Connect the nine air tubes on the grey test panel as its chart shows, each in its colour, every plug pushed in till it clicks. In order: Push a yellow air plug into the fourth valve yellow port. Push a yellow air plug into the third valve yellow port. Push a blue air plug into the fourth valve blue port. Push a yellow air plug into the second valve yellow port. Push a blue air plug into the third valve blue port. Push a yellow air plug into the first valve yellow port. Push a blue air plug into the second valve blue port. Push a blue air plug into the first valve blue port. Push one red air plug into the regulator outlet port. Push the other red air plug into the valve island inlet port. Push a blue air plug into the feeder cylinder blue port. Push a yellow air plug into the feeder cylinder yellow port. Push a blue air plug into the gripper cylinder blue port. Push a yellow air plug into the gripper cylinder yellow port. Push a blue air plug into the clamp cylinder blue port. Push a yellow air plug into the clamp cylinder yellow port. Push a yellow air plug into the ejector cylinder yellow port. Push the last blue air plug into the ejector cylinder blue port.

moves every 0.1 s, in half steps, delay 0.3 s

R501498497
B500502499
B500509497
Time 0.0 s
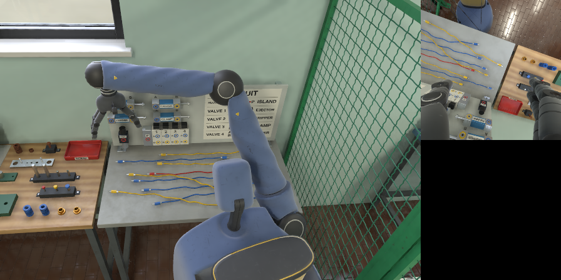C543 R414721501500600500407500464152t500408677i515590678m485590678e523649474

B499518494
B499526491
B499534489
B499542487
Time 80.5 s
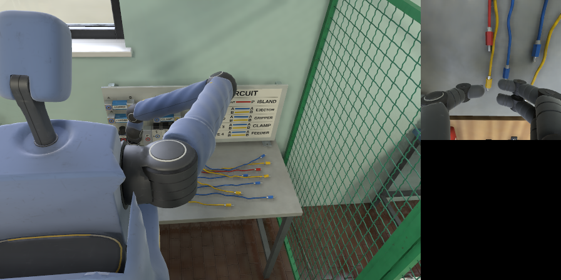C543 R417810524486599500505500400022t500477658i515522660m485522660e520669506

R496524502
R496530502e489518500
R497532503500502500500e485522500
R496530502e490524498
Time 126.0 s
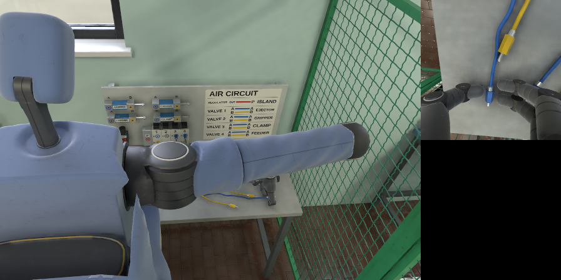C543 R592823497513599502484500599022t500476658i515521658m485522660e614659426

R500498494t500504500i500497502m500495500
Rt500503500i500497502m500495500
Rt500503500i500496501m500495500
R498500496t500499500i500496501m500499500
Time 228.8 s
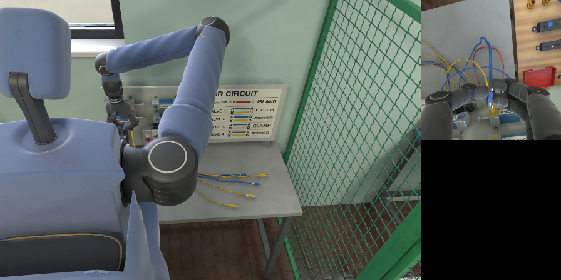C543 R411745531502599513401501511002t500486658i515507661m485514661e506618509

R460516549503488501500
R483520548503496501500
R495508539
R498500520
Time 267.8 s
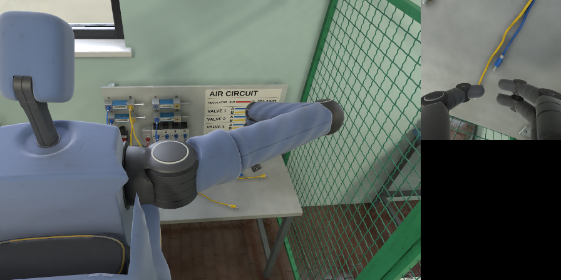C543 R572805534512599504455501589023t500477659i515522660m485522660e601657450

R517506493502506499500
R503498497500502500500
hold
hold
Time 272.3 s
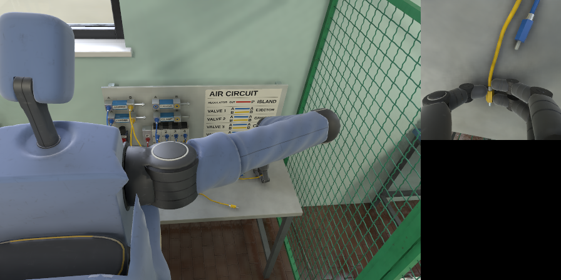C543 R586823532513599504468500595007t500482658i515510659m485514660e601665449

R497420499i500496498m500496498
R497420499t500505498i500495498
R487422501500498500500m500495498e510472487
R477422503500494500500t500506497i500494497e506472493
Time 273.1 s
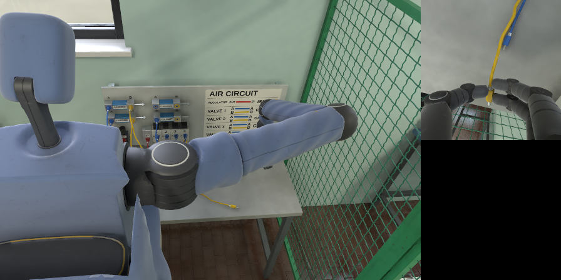C543 R584794532513599506466499594005t500484658i515510661m485514660e607652440

R401468511499464498500i500492496e478490540
R397474508500464500500t500509496m500492496e473494544
R398472510498464501500t500509495i500492495
R398472510498464501500t500510495i500491495m500491496
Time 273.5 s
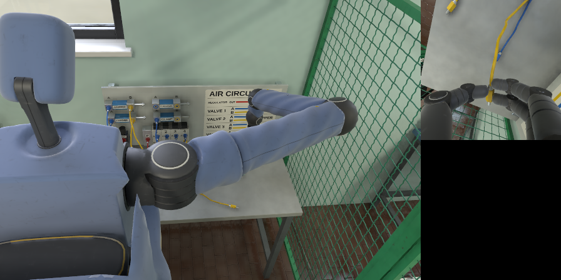C543 R567783533512599508447500585005t500484658i515510661m485513660e606648443

R400472509500464500500t500510494m500491495
R400472509500464500500t500511494i500490495m500490495e469492545
R400472509498464501500i500490494e462488550
R397472508498464501500t500512493m500489494e461490551
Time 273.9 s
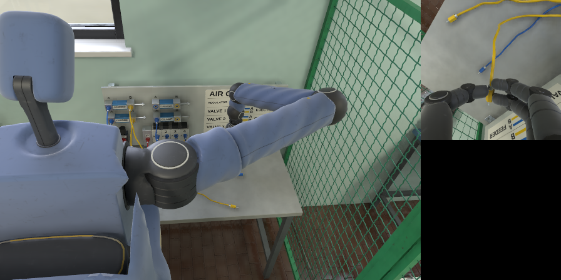C543 R545778536510599510426501567004t500485659i515510661m485513661e600646453

R398472510501464502500i500489494e460488549
R400472509501464502500t500513493
R402470509498466501500t500513492i500488493m500488494
R402472510498466501500t500514492
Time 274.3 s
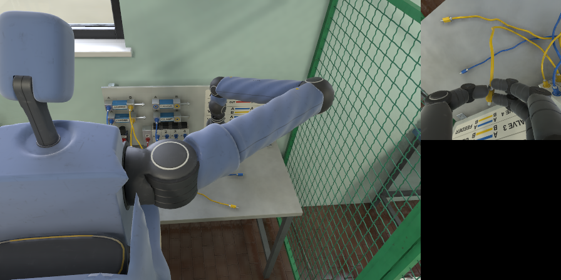C543 R522772538507599512410501543004t500485659i515509661m485513661e591644464

R400474509500464500500e447488550
R398472510500464500500e446486548
R401472511501464502500t500515491i500487492m500487493e444492547
R408480514501468502500e448494541
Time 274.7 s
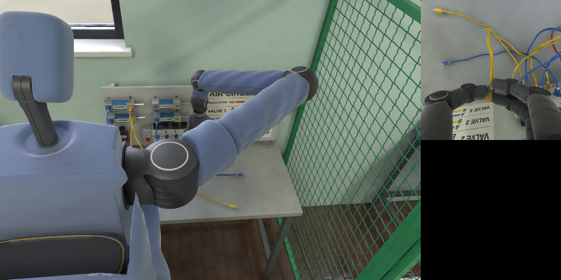C543 R500766540503599513401501517004t500485659i515509661m485513661e581641475

R437500531500480500500
R468522544500490500500t500517489i500485491m500485491
R486516545t500514492i500488493m500487493
R497506534t500516490i500486492m500486492
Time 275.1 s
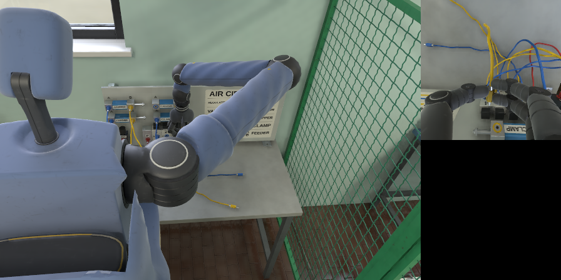C543 R478761543499599514401501490003t500485659i515509661m485513661e568638486

R496496517i500487492
R496496502t500514491m500487493
hold
hold
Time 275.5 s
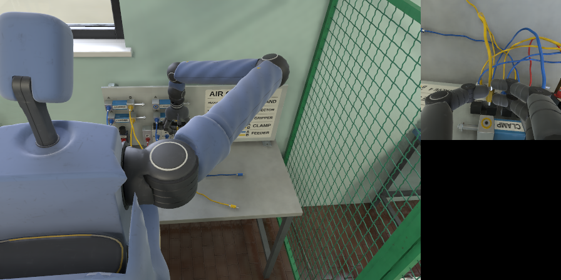C543 R474765553499599513401501485003t500485659i515509661m485513661e561640490

hold
R497498514
R497496529498500501500
R496496536e475498517
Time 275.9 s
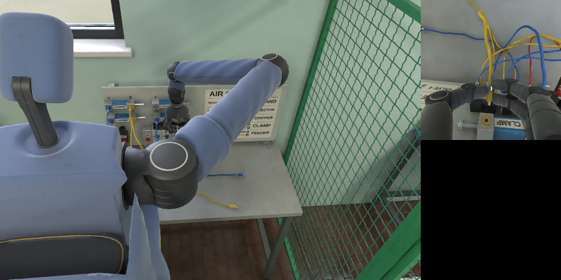C543 R473765553499599514401501486003t500485659i515509661m485513661e561640490

R494496537497502499500
R493496531t500515491m500486493
R497498523m500487493
R498494520i500488493
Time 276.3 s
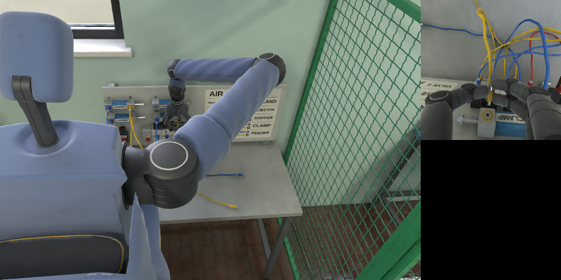C543 R473765559499599513401500486003t500485659i515509661m485513661e558640492

R498494516
R497496508
Rt500516490i500486491m500485492
Rt500518489i500484490m500484491
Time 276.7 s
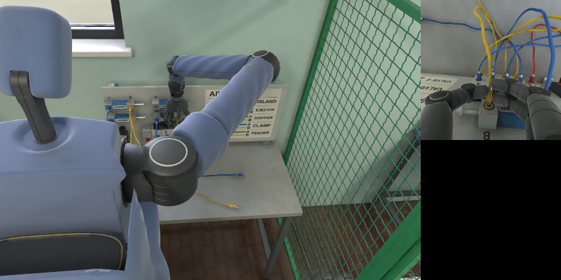C543 R473765566499599512401501486003t500485659i515509661m485513661e554640495

Rt500519487i500483489m500483490
hold
R496496502
R497496508
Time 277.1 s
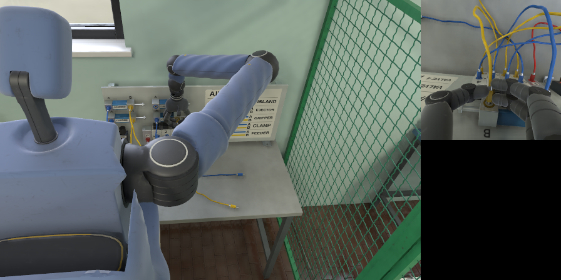C543 R472765567499599512401501486003t500485659i515509661m485513661e553640495

R495496515
R496496521
R497496523
R496496517
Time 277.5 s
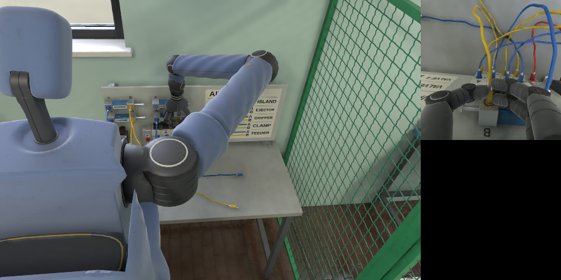C543 R472765567499599512401501486003t500485659i515509661m485513661e552640495

hold
hold
R498496505
R499496498t500512492i500491493m500490494
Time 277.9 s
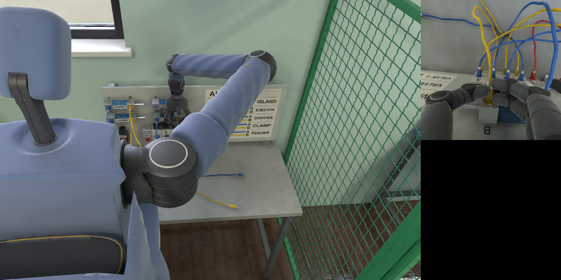C543 R472765569499599511401501486003t500485659i515509661m485513661e551641496

R498496496500500500500t500500498i500504497m500501497
Rt500492501i500512499m500508499
Rt500491501i500513499m500509500
Rt500491501m500509501
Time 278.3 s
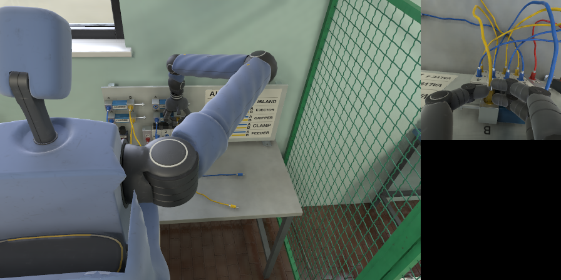C543 R472765569499599512401501486003t500485659i515509661m485513661e552641496

Rt500497500i500504501m500507501
Rm500502500
Rm500499500
Ri500499500
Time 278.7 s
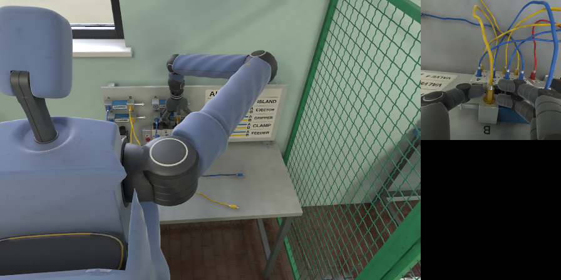C543 R472765569499599512401501486024t500476659i515522660m485522660e552640496

R499488492
R499472483m500499500
R504460472500502500500
R509454459500506500500
R520464450500514500500e536480476
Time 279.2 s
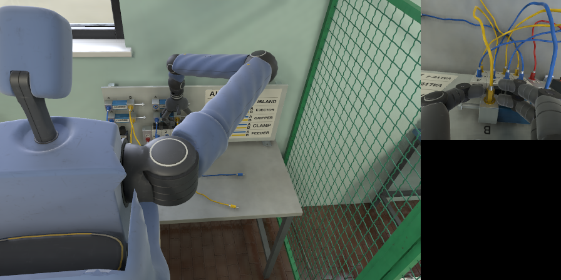C543 R472764568499599512401501486023t500476659i515522660m485522660e552640495

R536482442499524498500e542490472
R545498438497532499500
R548506439498536501500
R550512438500538500500
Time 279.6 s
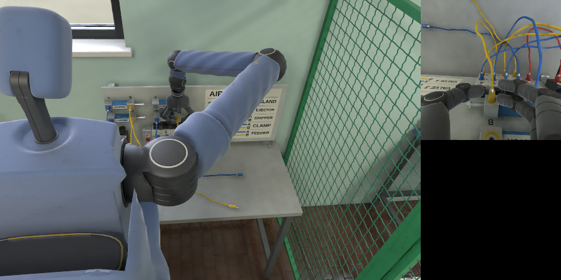C543 R475756560499599513400500492023t500476659i515522660m485522660e559635491

R548518439499538498500
R544526440499536498500e539518469
R543532443499536498500e535520470
R543536443500536500500e537522469
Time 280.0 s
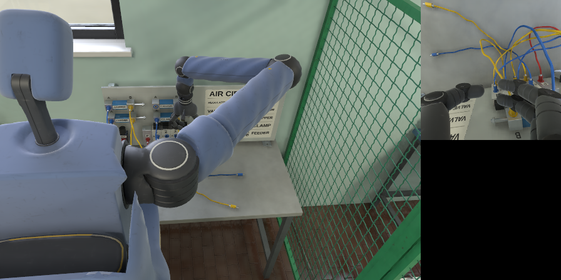C543 R486757547502599513402500519023t500476659i515522660m485522660e571638483

R541542444500536500500
R542540446500538500500
R545540447499538498500
R544542445499536498500
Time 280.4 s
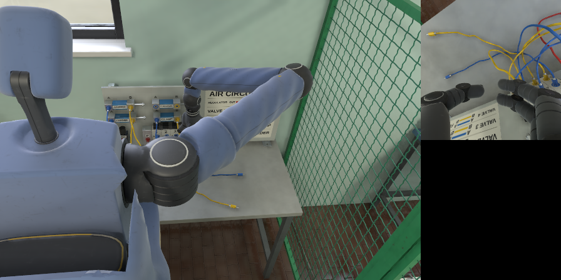C543 R497765535506599511411500546023t500476659i515522660m485522660e579641476

R540542444500536500500
R542540446500536500500e532520463
R544540445500536500500e528514464
R542538446502536499500e526520463
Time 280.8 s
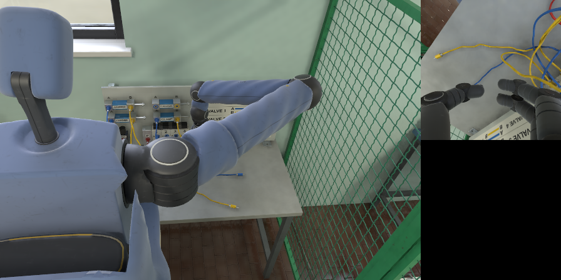C543 R508775523509599509428500569023t500476659i515522660m485522660e587647469

R540540446499536498500
R542542446499536498500
R544542445500536500500
R544540445500536500500
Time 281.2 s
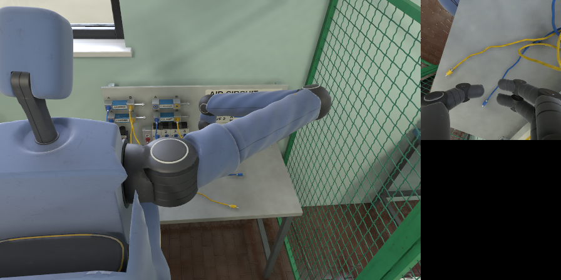C543 R518785511511599507451500587023t500476659i515522660m485522660e593651461

R542540446500538500500
R542540446502538499500e524512460
R542540446502536499500
R541538448500534500500
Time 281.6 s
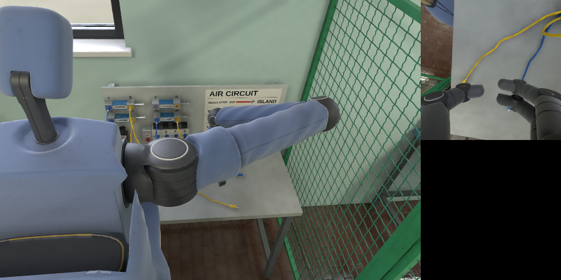C543 R528795500513599503477500597023t500476659i515522660m485522660e599656453

R538536452499532498500
R532530458499528498500
R523520471500520500500
R512510482500512500500
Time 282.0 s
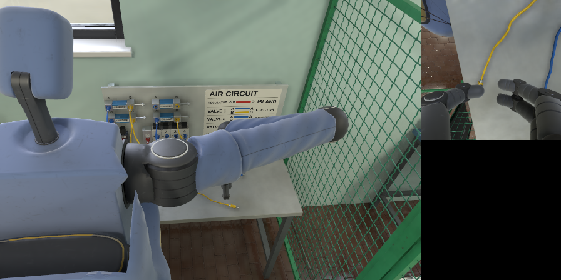C543 R538805488514599499506500600023t500476659i515522660m485522660e604659444

R503500492
hold
hold
R497510499
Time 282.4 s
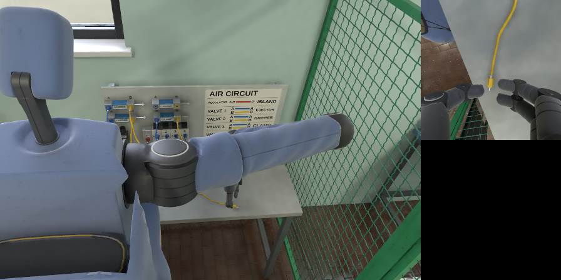C543 R544810482514599497522500598023t500476659i515522660m485522660e607661439

R497524499
R499530498503498501500e494510507
R499534498
R497530499
